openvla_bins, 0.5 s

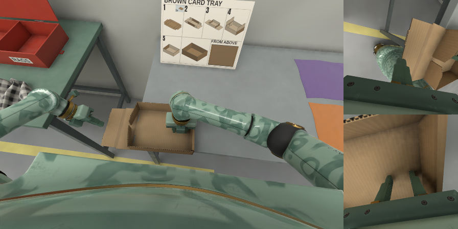R 36 68 645, 0 47 88, 100 5 -3, 39. L -313 41 646, 50 41 76, 86 -17 -48, 0. Base. Head 7 63. Camera 1400, 0 -46 -89

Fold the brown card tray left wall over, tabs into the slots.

128 128 128 128 128 128 91 125 134 139 128 127 127 0 128 128 128 128 128
